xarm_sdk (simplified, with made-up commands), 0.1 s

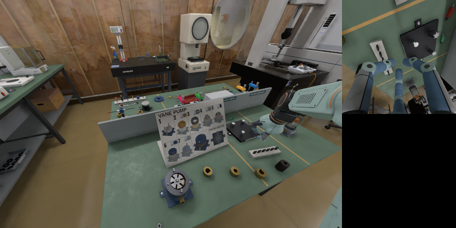R 455 -265 125, 29 -15 -94, 80 -50 33, 20, tips 0 -18 147, 16 9 147, -15 9 146. Base. Camera 68 207 571, 79 -3 -62, -3 -100 0
arm.set_servo_cartesian([455.0, -264.9, 125.4, 160.7, -1.5, 58.4])
arm.set_gripper_position(118)
arm.move_thumb(0.0, -18.0, 146.9)
arm.move_index(15.6, 9.0, 146.7)
arm.move_middle(-15.4, 8.6, 146.5)
base.move(0.0, 0.0, 0.0)

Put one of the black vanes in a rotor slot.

arm.set_servo_cartesian([441.4, -263.3, 108.9, 167.1, 1.9, 70.8])
arm.set_gripper_position(119)
arm.move_thumb(0.0, -17.9, 146.9)
arm.move_index(15.9, 9.2, 146.9)
arm.move_middle(-16.0, 9.0, 147.0)
base.move(-0.1, 0.1, 0.0)
